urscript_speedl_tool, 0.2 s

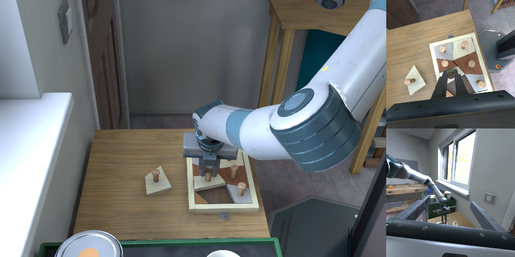R 202 345 1173, -45 7 -89, -89 8 45, 128. L 62 802 813, 3 94 34, 100 -1 -6, 20. Camera 858, 2 63 78, 100 -3 0

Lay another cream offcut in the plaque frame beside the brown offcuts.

speedl(in_tool([0.000, 0.000, 0.000, 0.00, 0.00, 0.00]), a=5) # right
rq_move(0) # right
speedl(in_tool([-0.003, -0.003, 0.017, 0.00, 0.00, 0.00]), a=5) # left
rq_move(255) # left
